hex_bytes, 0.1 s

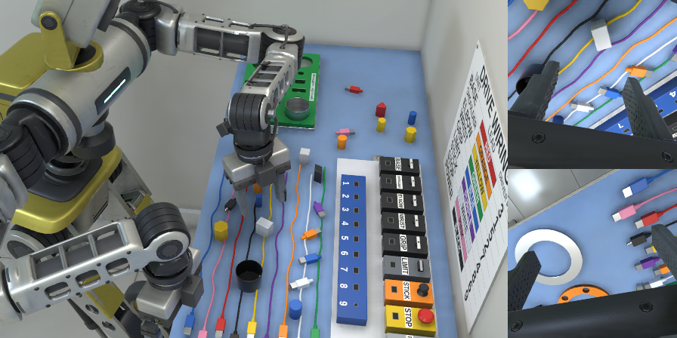R -120 818 522, 0 100 0, 36 0 93, 110. L 15 839 792, 11 99 -5, 89 -8 44, 63. Base. Camera 1800, 0 69 72, 100 0 0

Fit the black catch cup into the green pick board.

80080080080080080000070473F85E8328498856C9800800800
